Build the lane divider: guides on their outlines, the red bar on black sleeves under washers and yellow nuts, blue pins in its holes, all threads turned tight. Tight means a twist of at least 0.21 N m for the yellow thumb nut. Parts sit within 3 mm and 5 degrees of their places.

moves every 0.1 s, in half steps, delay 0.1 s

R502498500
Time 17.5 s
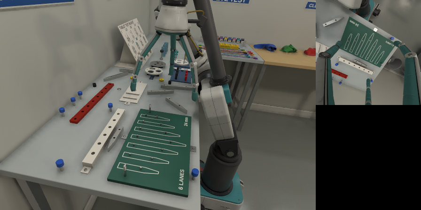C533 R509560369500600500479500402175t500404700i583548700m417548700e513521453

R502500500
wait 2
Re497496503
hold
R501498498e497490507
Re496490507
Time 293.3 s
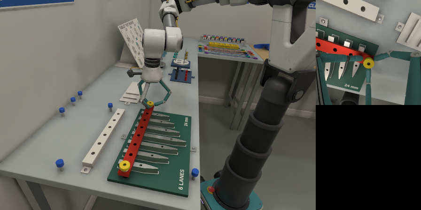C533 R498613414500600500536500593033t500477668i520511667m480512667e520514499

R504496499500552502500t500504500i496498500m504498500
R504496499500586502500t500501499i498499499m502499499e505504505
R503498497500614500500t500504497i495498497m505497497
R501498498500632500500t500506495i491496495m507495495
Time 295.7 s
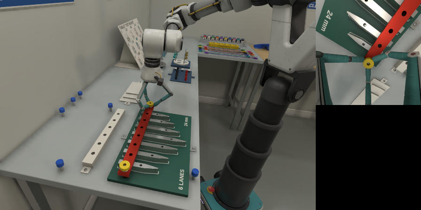C533 R498613414500600500402500522024t500482667i516509666m483509667e529532499

R501496498500638500500
R501496498500618502500m508495496
R501498498500592502500
R501496498500556500500
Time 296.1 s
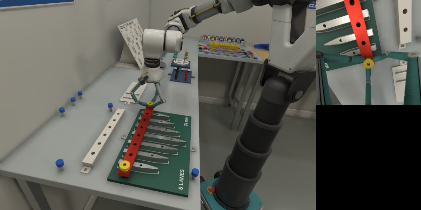C533 R498613414500600500449500586024t500482666i516509666m483509667e531536499

R501496498500528500500
hold
hold
hold
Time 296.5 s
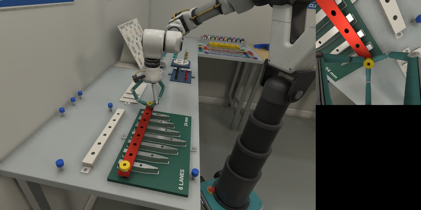C533 R498613414500600500472500596024t500483666i517509666m483509667e532537498

R501496498500494500500t500504498i495497497m506496497
R501496498500486500500t500501499i498499499m502499499
R501496498500468500500t500499500i501500500m499500500
R502496500500446502500t500499500i501500500m499501500
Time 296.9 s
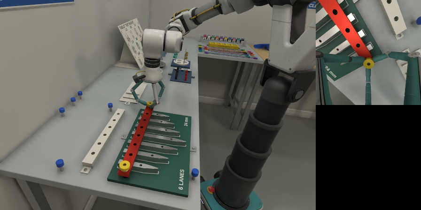C533 R498613414500600500467500595025t500482666i517510667m482510667e532537499

R502498500500414502500t500498500i502500500m499501500e492476508
R502498500502386500500t500497500i502501500m499502500
R504498499502368500500t500497500i502501500m499502500
R502498500502360500500
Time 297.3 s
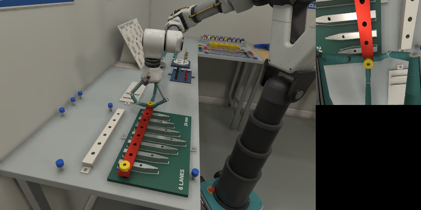C533 R497613414500600500423500564031t500479667i519511667m480511667e530534499

R504498499500358500500t500499500
R504498499500358498500t500499500e490470509
R504498499500360498500t500499501
R501498498500360500500
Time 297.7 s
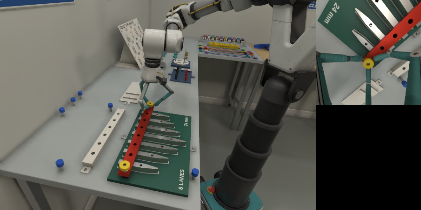C533 R498613414500600500401500484033t500477667i520511667m480512667e528531499

R501498498500360500500i501501501
R502496500500358500500
R502496500500358500500e491474504
R504498499500358500500
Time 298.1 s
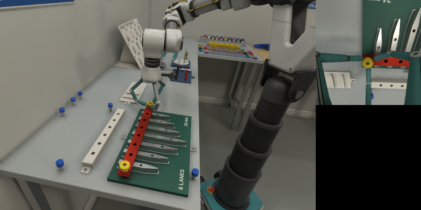C533 R498613414500600500448500415034t500477668i521512668m480512667e526527499

R502498500500358500500
R501498498500358500500
R502498500500360500500
R501496498500360502500e490474502
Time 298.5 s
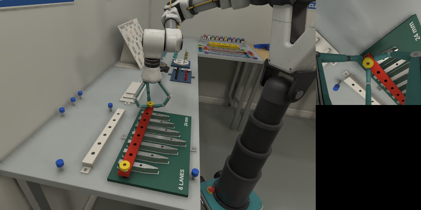C533 R498613414500600500531500405034t500477668i521512668m480512667e524523500

R504498499500360502500
R504498499500358500500
R504498499500358500500
R501496498500358500500
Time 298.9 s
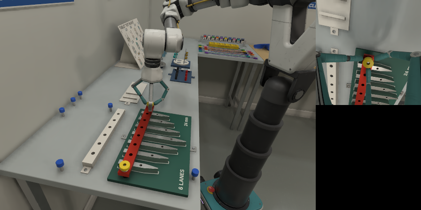C533 R498613414500600500592500461034t500477668i521512668m480512667e522519499

R501498498500358500500
R501496498500358500500
R504498499500358500500e494480499
R502496500500362502500
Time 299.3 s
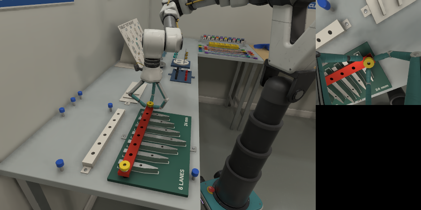C533 R498613414500600500589500545034t500477668i521512668m480512667e521517499

R504498499500382502500
R503498497500408500500
R501498498500444500500
hold
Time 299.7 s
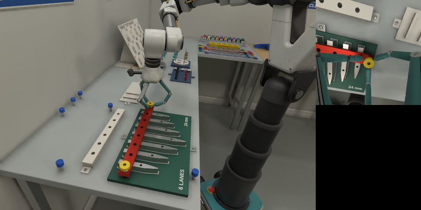C533 R498613414500600500541500591034t500477668i521512668m480512667e520514498

hold
hold
hold
R504498499500506500500t500505500i495497500m504497500
R504498499500514500500
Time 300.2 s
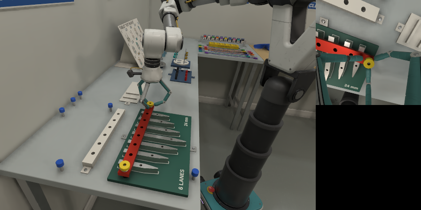C533 R497613414500600500535500594034t500477668i521512668m480512667e520514498

R504498499500532500500t500505500i495497500m504497500
R501498498500552500500t500501499i497499498m502499499
R501498498500586500500t500505496i492496495m507496496e505506503
R501498498500614500500t500509494i487494492m512493493
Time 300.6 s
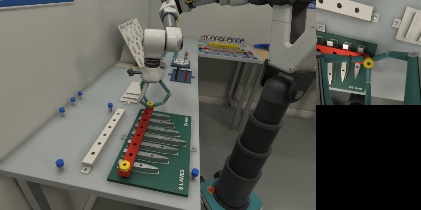C533 R498613414500600500551500586027t500481668i518510668m483510668e520515499

R503496497500632500500t500510494i486493492m512493492
R504496499500638500500m512493493
R504496499500640502500t500506497i489496495m508496496
R504496499500642502500t500508496i487495494m510495495e509512504
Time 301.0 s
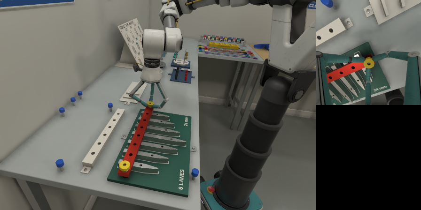C533 R497613414500600500595500530024t500482666i518509667m484509666e521517499

R503496497500642500500t500509495i486494493m512494494
R503496497500642500500t500510495i484493492m513493493
R505496497500642500500
R505496497500642500500i484494492
